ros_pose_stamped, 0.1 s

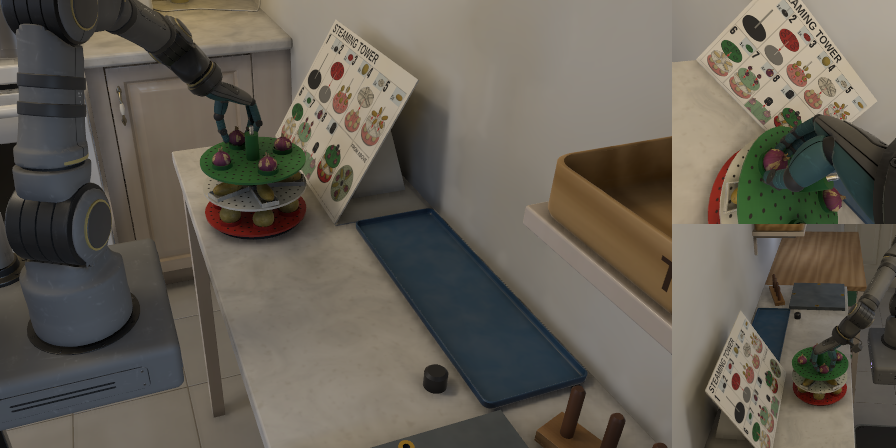R 359 327 144, 0 0 -100, 100 -1 0, 25, tips 12 17 105, 18 55 105, 3 54 106. Base. Camera 145 -779 639, 29 80 -53, 94 -34 1
pose: {position: {x: 0.3585, y: 0.3269, z: 0.1436}, orientation: {x: -0.709, y: -0.705, z: 0.000, w: 0.001}}
gripper: {position: 0.0248}
thumb: {thumb_x: 0.0122, thumb_y: 0.0170, thumb_z: 0.1048}
index: {index_x: 0.0175, index_y: 0.0550, index_z: 0.1052}
middle: {middle_x: 0.0033, middle_y: 0.0537, middle_z: 0.1056}
base: {forward: 0.0000, left: 0.0000, turn_left: 0.000}

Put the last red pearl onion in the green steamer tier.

pose: {position: {x: 0.3585, y: 0.3269, z: 0.1437}, orientation: {x: -0.709, y: -0.705, z: 0.000, w: 0.001}}
gripper: {position: 0.0103}
thumb: {thumb_x: 0.0122, thumb_y: 0.0210, thumb_z: 0.1048}
index: {index_x: 0.0175, index_y: 0.0530, index_z: 0.1052}
middle: {middle_x: 0.0035, middle_y: 0.0511, middle_z: 0.1047}
base: {forward: 0.0000, left: -0.0001, turn_left: 0.000}
